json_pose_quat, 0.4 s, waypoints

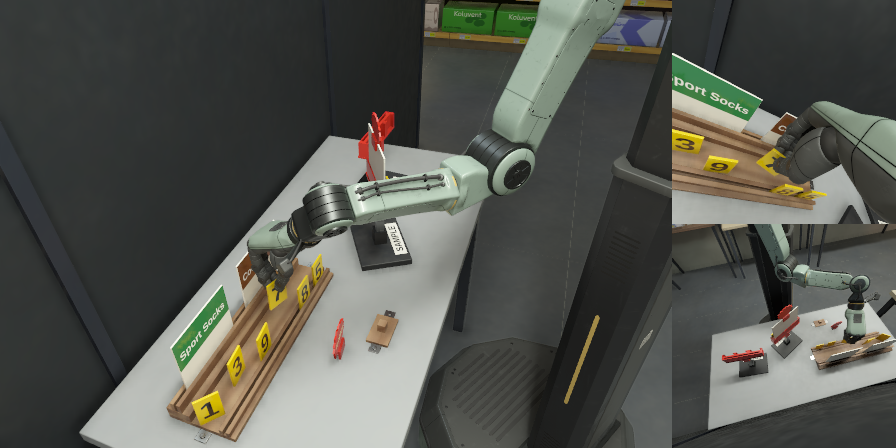R 332 534 133, 7 2 -100, 98 20 7, 0, tips 20 45 148, 30 63 150, 9 62 150, -14 50 70. Base. Camera -335 878 843, 63 -48 -62, -64 -77 -6
{"arm": {"position": [0.332, 0.534, 0.133], "rotation": [0.021, 0.630, 0.776, 0.028], "gripper": 0.000, "thumb": [0.020, 0.045, 0.148], "index": [0.030, 0.063, 0.150], "middle": [0.009, 0.062, 0.150], "ring": [-0.014, 0.050, 0.070]}, "base": [0.000, 0.000, 0.000]}

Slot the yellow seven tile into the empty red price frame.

{"arm": {"position": [0.384, 0.479, 0.186], "rotation": [0.035, 0.620, 0.784, 0.016], "thumb": [0.023, 0.065, 0.140], "index": [0.028, 0.053, 0.146], "middle": [0.007, 0.052, 0.144], "ring": [-0.014, 0.051, 0.068]}}
